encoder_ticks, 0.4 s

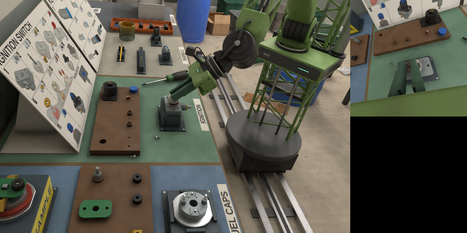R joints -11 43 100 -89 34 -53, 1007 38 88, 58 -47 -67, -63 -78 0, 12. Torso joints 592. Base. Camera 1558 520 559, -62 -51 -59, -69 71 11
1927,2543,3183,1037,2440,1440,12,592,0,0,2048

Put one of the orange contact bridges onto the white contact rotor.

1924,2522,3199,1038,2436,1432,18,592,0,0,2048
